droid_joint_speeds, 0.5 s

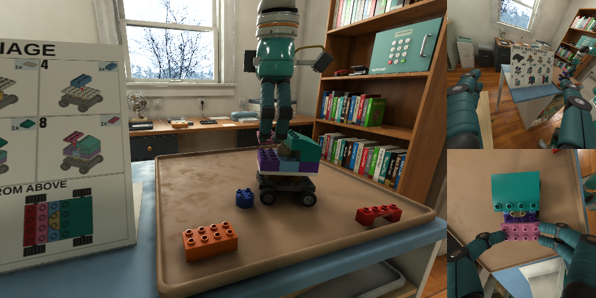R joints 72 98 -59 124 -82 84 95, 362 -365 1002, 5 -4 -100, -64 76 -7, 50, tips 0 -33 133, 12 34 134, -12 33 134. L joints 18 63 43 88 -59 88 -121, 421 456 1199, 58 -79 -19, -76 -61 22, 126, tips 0 75 145, 12 -74 147, -12 -74 147. Torso joints 480. Base. Head -45 17. Camera 174 -66 1081, 67 -68 -29, -71 -70 0

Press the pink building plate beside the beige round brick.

[-0.09, -0.01, -0.04, -0.03, -0.05, -0.09, -0.03, 0.72, 0.000, 0.000, 0.000, 0.000, 0.000, 0.000, 0.000, 0.000, 0.000, 0.00, 0.00, 0.00, 0.00, 0.00, 0.00, 0.00, 0.00, 0.000, 0.000, 0.000, 0.000, 0.000, 0.000, 0.000, 0.000, 0.000, 0.000, 0.000, 0.000, 0.000, 0.00, 0.00]
